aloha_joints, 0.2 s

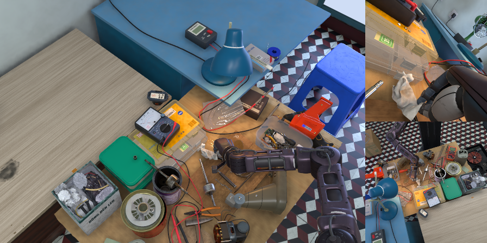R joints 51 63 -76 97 19 -62 90, 531 -365 49, 15 -10 -98, 83 -53 18, 0, tips 11 38 103, 17 45 106, 3 45 104, -10 40 102, -24 42 92. Torso joints 541. Camera 246 240 1244, 33 -44 -84, -76 -65 4
[0.885, 1.096, -1.328, 1.690, 0.323, -1.075, 1.569, 0.00, 0.011, 0.038, 0.103, 0.017, 0.045, 0.106, 0.003, 0.045, 0.104, -0.010, 0.040, 0.102, -0.024, 0.042, 0.092, 0.541]

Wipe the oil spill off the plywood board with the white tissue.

[0.873, 1.107, -1.328, 1.708, 0.315, -1.079, 1.580, 0.01, 0.014, 0.046, 0.098, 0.017, 0.036, 0.102, 0.003, 0.044, 0.103, -0.010, 0.040, 0.102, -0.023, 0.042, 0.092, 0.541]
